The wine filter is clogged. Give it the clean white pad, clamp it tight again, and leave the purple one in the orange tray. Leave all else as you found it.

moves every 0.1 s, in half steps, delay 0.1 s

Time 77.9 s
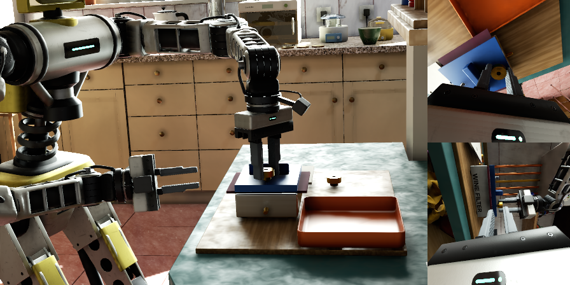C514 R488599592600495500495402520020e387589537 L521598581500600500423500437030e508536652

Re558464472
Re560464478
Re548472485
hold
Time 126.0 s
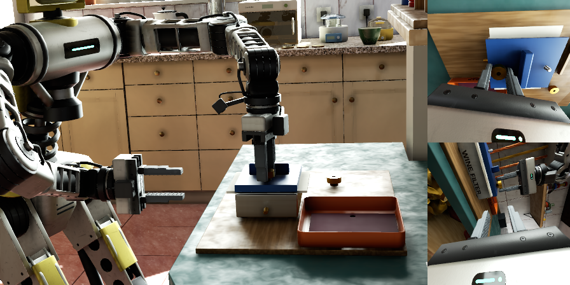C514 R480599581598500481500400501040e412570527 L521599581500600500551500586030e508535651

L500500500500610500500
L500500500500612500500
L500500500500612500500
L500500500500610500500
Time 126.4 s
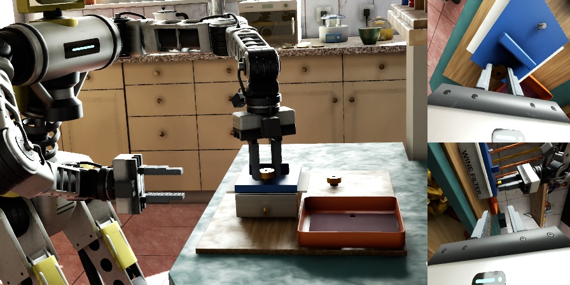C514 R480599581598500481500400501040e412570527 L521599581500600500598500520030e508536652

L500500500500610500500
L500500500501610499500
L500500500501610499500
L499500499500612500500
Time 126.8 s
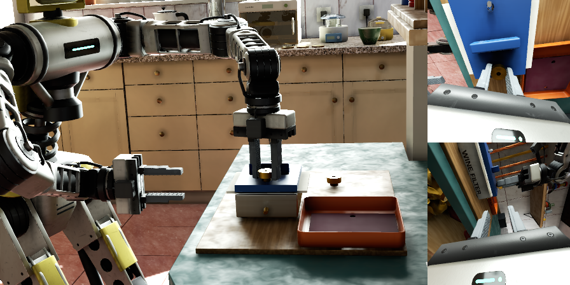C514 R480599581598500481501400501040e412570527 L521599581500600500581500441030e508536652

L499500499500612500500
L499500499500612500500
L500500500500610500500
L500500500500610500500
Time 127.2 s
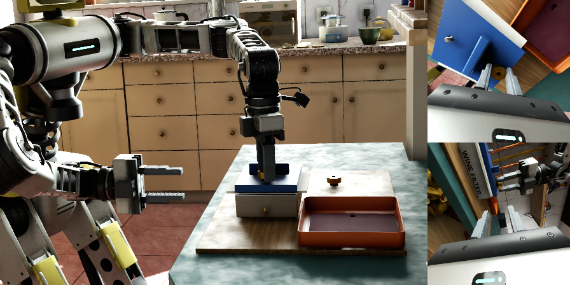C514 R480599581598500481501400501040e412570527 L521599581500600500500500400030e508537652

L500500500500610500500
L499500501500612500500
L499500501501612501500
L499500501501586501512
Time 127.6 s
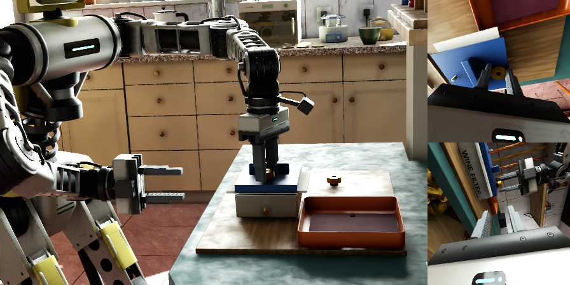C514 R480599581598500481501400501040e412570527 L521599581500600500433500426030e508537652

L499500501500540500500
L500500500500510500500
hold
L500500500500474500500
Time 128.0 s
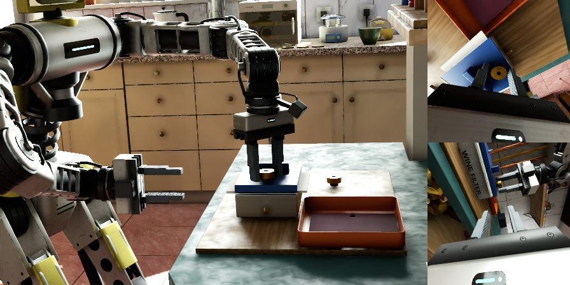C514 R480599581598500481500400501040e412570527 L521599581500600500415500448042e508537652

L500500500500430500500
L500500500500400500500e500492497
L500500500500392500500
L500500500500390500500
